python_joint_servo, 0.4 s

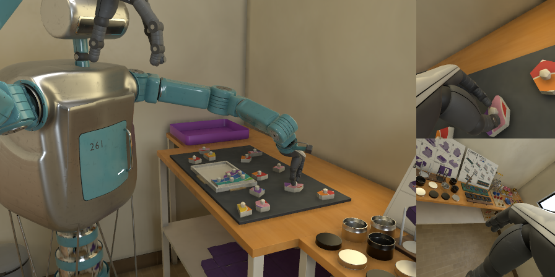R joints 123 53 -55 93 83 -115 36, 467 -322 474, 0 0 -100, 100 0 0, 96, tips 15 -12 123, 21 106 124, 4 106 125. L joints 87 35 -89 67 50 -96 115, 609 370 46, 0 0 -100, -14 -99 0, 9, tips 15 -30 124, 15 -63 126, 6 -44 74. Torso joints 270. Base. Camera 810 -779 496, -40 88 -26, 91 41 0
right.servo_j([2.149, 0.917, -0.961, 1.623, 1.446, -2.003, 0.636])
right.gripper.move(0.096)
right.move_thumb(0.015, -0.012, 0.123)
right.move_index(0.021, 0.106, 0.124)
right.move_middle(0.004, 0.106, 0.125)
left.servo_j([1.513, 0.619, -1.557, 1.175, 0.868, -1.677, 2.014])
left.gripper.move(0.009)
left.move_thumb(0.015, -0.030, 0.124)
left.move_index(0.015, -0.063, 0.126)
left.move_middle(0.006, -0.044, 0.074)
torso.move(0.270)
base.move(0.000, 0.000, 0.000)

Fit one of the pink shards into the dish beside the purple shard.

left.servo_j([1.504, 0.617, -1.558, 1.172, 0.863, -1.669, 2.018])
left.gripper.move(0.000)
left.move_thumb(0.016, -0.040, 0.123)
left.move_index(0.017, -0.051, 0.123)
left.move_middle(0.006, -0.044, 0.071)
